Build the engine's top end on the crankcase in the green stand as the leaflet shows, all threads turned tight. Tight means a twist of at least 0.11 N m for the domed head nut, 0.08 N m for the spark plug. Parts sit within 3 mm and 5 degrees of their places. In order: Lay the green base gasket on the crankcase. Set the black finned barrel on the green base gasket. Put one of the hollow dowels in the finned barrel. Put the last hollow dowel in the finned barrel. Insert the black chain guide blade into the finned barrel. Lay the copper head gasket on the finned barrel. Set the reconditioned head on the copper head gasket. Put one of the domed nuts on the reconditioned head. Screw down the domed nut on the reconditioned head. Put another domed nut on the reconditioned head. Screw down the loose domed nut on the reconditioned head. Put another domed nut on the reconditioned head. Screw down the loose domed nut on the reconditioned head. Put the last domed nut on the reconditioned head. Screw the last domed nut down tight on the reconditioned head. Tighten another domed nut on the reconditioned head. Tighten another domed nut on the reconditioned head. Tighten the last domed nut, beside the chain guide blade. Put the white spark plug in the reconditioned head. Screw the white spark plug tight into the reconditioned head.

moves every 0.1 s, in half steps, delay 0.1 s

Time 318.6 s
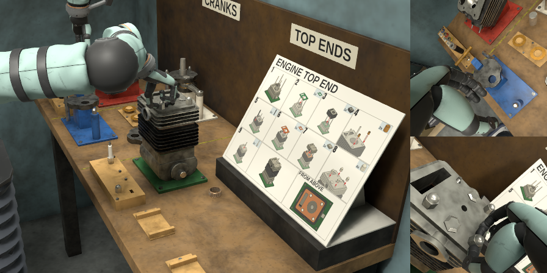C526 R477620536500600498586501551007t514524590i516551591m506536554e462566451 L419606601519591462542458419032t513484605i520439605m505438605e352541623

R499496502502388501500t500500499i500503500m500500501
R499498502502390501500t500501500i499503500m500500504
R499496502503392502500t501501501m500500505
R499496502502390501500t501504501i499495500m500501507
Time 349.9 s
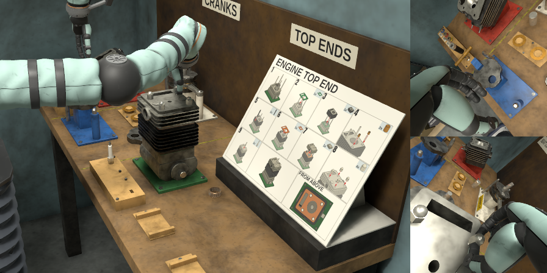C526 R485620562500600498495502600004t515527590i515549592m506538553e460579474 L419606602519591462542458419032t513484605i520439605m505438605e352541623

R498500492503608499500
R497500493500608500500e493438519
R495500492500610500500
R497498493501610498500
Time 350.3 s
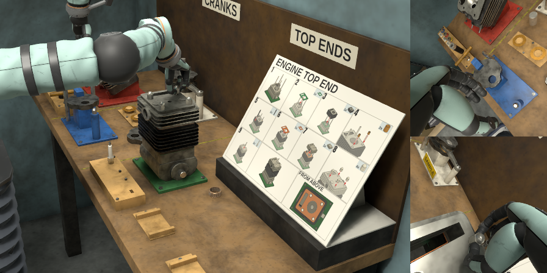C526 R485620561499600499570501572004t515527590i516549592m506538553e461567470 L419606602519591462542458419032t513484605i520439605m505438605e352541623

R497498493501610498500
R497498493498612499500
R496498495498610499500
R496498495498610499500
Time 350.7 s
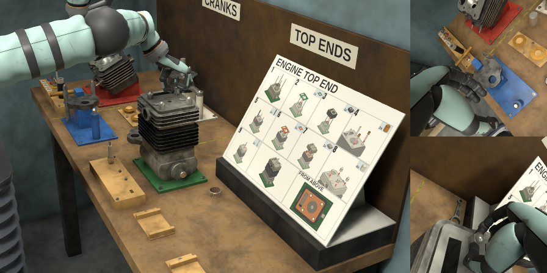C526 R485620561499600500600501496004t515527590i516549591m506538553e454560485 L418606602519591462542458419032t513484605i520439605m505438605e352541623

R496498495498610499500
R496498495499584497500t501505498i500495498
R497496498499540497500t500501500i500501500
R499498497500486500500t500499500
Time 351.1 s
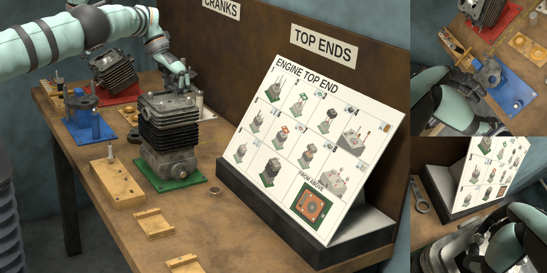C526 R484620561500600500575500434004t514526591i516549592m506538553e442563505 L419606602519591462542458419032t513484605i520439605m505438605e352541623

R500498496500432500500t500498500i500502500
R502498494500402500500t500498500i500502500
R500496496502392501500t500497500i500503500e557488406
R501496498502390501500t500496500i500504500
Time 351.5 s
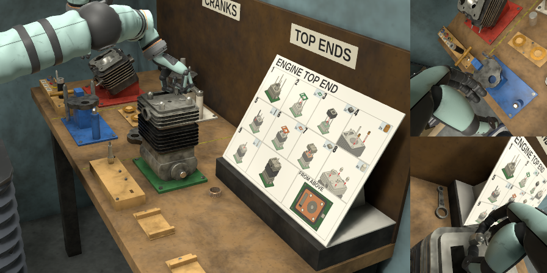C526 R485620561500600499598500481008t514524591i516551592m506538553e449560495 L419606602519591462542458419032t513484605i520439605m505438605e352541623

R500496500502390501500t500498500i500504500m500500501
R500496500502390501500t500501500i499503500m500499503
R500496500502390501500m500500505
R501498498502390501500m500500505
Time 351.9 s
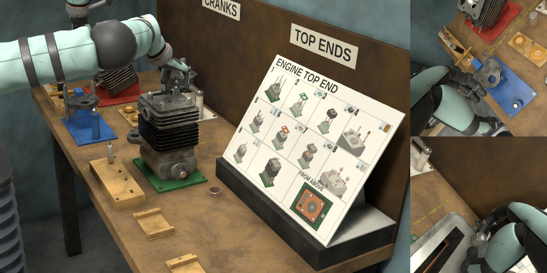C526 R485620561499600499580501560012t514522591i516556592m506537555e459563475 L419606602519591462542458419032t513484605i520439605m505438605e352541623

R501496498502390501500i499500500m500500505
R500496500502390501500t501505500i500495500m500499505
R501496503502390501500t500505500i500495500
R499498502502394501500i500495500
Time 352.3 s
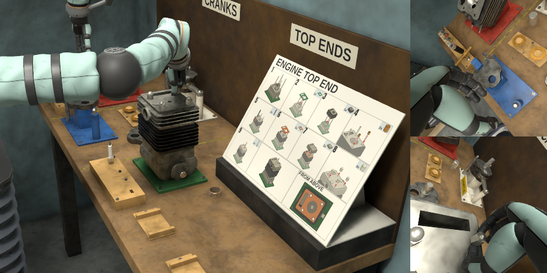C526 R485620561500600498509502600008t515525591i515554592m506536562e461574469 L419606601519591462542458419032t513484605i520439605m505438605e352541623

R497498501502402501500i500500499
R496498500503424499500t500498499i500499499
R495498497501494498500t500500498i501495498m500500499
R496496495498560499500t501504497i502492497m500500497e524494432
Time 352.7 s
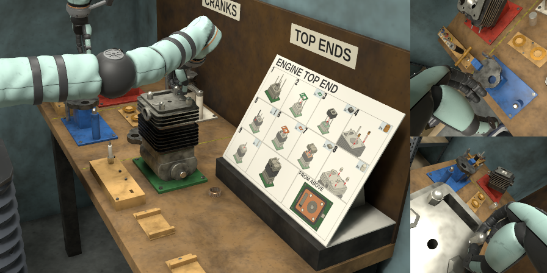C526 R485620563499600500451500587006t514526591i515552592m506536563e456580485 L419606602519591462542458419032t513484605i520439605m505438605e352541623

R498496492501592498500t501508496i502491496
R499496490501604498500m500500497
R498496492501608498500t501507498i501491496m500500497
R497496493500610500500
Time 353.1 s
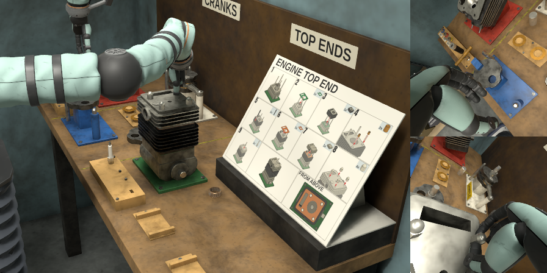C526 R485620562500600499518501598003t514528589i516551591m506536559e461575470 L419606602519591462542458419032t513484605i520439605m505438605e351541623

R497496493502610501500i501490495m500500497
R497496493501610498500
R497496493501610498500t501506497m500500497
R497496493502610497500
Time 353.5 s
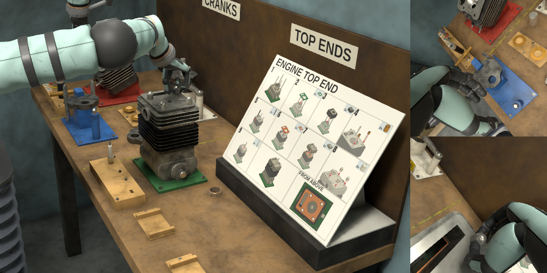C526 R485620561498600499585502552003t515528590i515550592m506536556e459562473 L419606602519591462542458419032t513484605i520439605m505438605e352541623

R497496493499610497500e455476597
R496496495499610497500m500501499
R498494496499610497500
R498494496499608497500t500507497m500501499
